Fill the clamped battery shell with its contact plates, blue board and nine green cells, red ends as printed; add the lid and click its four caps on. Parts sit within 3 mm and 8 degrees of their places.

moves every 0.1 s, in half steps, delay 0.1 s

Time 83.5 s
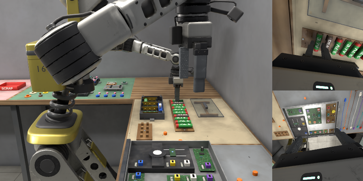C517 R528541388500600500508500400110e472518355 L549611573500600500494500400025e485538601

L500506500500500498475
hold
L500500500500500500500
hold
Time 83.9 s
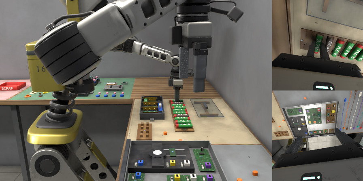C517 R528541388500600500508500400110e472518355 L549613573500600500494500400017e485539601

L500498500
L500482500
L498464500500498500500
L486450499500480500500e483474513
L470448500500460500500
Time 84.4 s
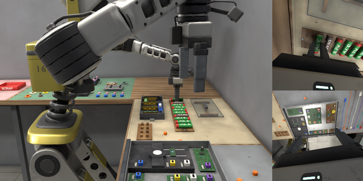C517 R528541388500600500508500400110e472518355 L548608573500600501496501400017e484536602

L454464501500440500500
L444486502500428500500
L440498501500422500500
L440500499498420502500
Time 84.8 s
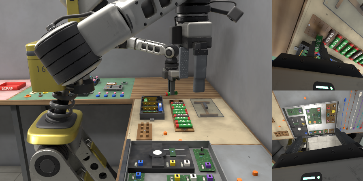C517 R528541388500600500508500400110e472518355 L538602573501600501541501409017e474534607

L442500500498420502500
L442500502500422500500
L440500501502422500500
L442500500500422500500
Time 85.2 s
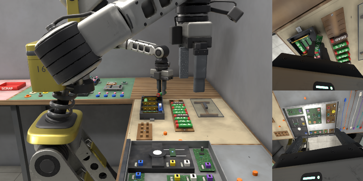C517 R528541388500600500508500400110e472518355 L526602573500600500584500446017e463534610

L448504500500428500500
L454512501500438500500
L472520500500462502500
L488522499
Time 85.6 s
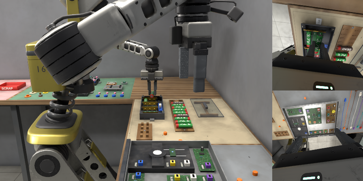C517 R528541388500600500508500400110e472518355 L516603573500600500599500488017e456533611

L498516500500498500500
hold
hold
hold
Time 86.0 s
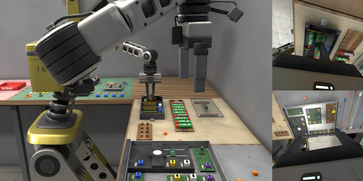C517 R528541388500600500508500400110e472518355 L514606573500600500600500494017e456534611

hold
L502508500
L500518500500498500500
L500522500
L500520500
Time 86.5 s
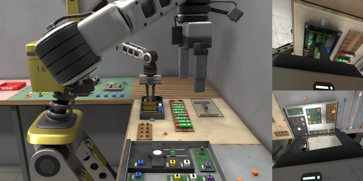C517 R528541388500600500508500400110e472518355 L514609573500600500600500495017e457534611

hold
L500504500
hold
hold
L498502500500500500510
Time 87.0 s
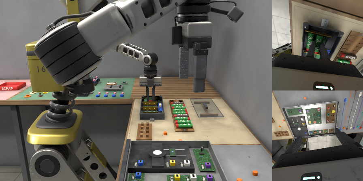C517 R528541388500600500508500400110e472518355 L515611573500600500600500495017e457535611

L498502500500500500503
L498496500
L498488500
L506470496500510500500e502486502
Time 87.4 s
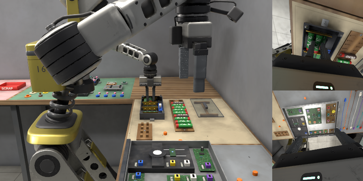C517 R528541388500600500508500400110e472518355 L514610573500600500600500495020e457534611

L519454489500524500500
L535460483500544500505
L548480476500564502500
L556494470500576500500
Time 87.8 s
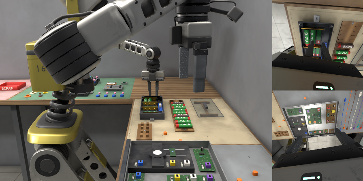C517 R528541388500600500508500400110e472517355 L521602570500600500594500465025e463533610

L559498468498580500500
L559500468500580500500
L561500468500580500500
L561500468500580500500e562496473
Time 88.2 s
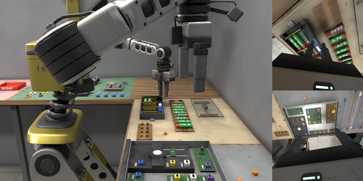C517 R528541388500600500508500400110e472517355 L534602563500600500559500419025e477535605

L560498470500580500500e556496472
L556500472500576498500e552502470
L550508474500570500500e544506471
L538516479500552500500e534508476
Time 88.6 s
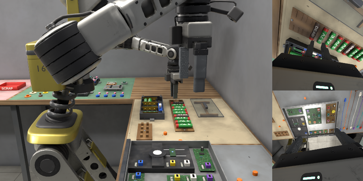C517 R528540388500600500508500400110e472517355 L546602557500600500507500400025e488535599

L519524489500528500500e519510485
L504522498
hold
L500502500
